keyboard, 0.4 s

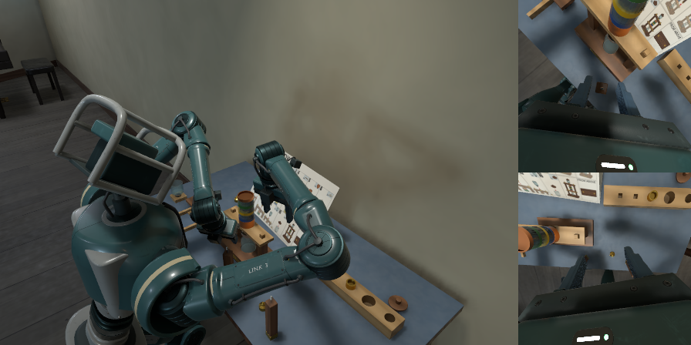R 38 610 788, 11 98 14, 79 0 -62, 69. L -120 721 811, 15 87 48, 95 0 -30, 44. Base. Camera 924, -1 51 86, 100 3 0

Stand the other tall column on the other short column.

L> f38 q1
